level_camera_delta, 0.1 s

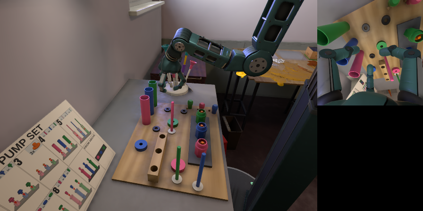R 36 384 694, -6 100 -3, 47 0 -89, 51, tips 0 -37 147, 28 16 139, -28 16 139. Base. Camera 549, -1 56 83, 100 2 0

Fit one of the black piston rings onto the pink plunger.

R501525521502514495497t500503497i498499499m502499499 B500500500
